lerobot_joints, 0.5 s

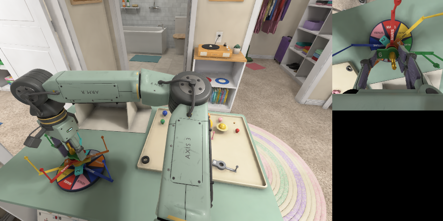R joints 20 109 -81 109 -69 92 -63, 585 276 111, -1 0 -100, 46 89 0, 53. Torso joints 540. Base. Camera 243 -6 533, 79 -6 -61, -7 -100 0
{"j1.pos": 20.1, "j2.pos": 109.3, "j3.pos": -81.1, "j4.pos": 108.6, "j5.pos": -68.6, "j6.pos": 92.0, "j7.pos": -62.5, "grip.pos": 44, "t1.pos": 539.9, "forward.pos": 0.0, "left.pos": 0.0, "turn_left.pos": 0.0}

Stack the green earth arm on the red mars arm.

{"j1.pos": 20.1, "j2.pos": 108.7, "j3.pos": -81.9, "j4.pos": 109.1, "j5.pos": -69.4, "j6.pos": 91.2, "j7.pos": -62.3, "grip.pos": 39, "t1.pos": 540.0, "forward.pos": -0.1, "left.pos": -0.2, "turn_left.pos": 0.0}
